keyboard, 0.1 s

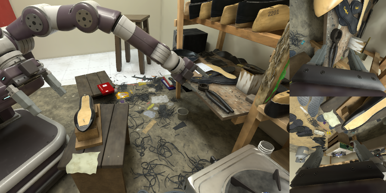R -292 272 391, 55 82 -17, 26 4 97, 94. L 224 344 610, 77 62 13, 60 -78 16, 66. Camera 785, -2 56 83, 100 3 0

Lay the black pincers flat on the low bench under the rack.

L> a12 r15 s3 z28
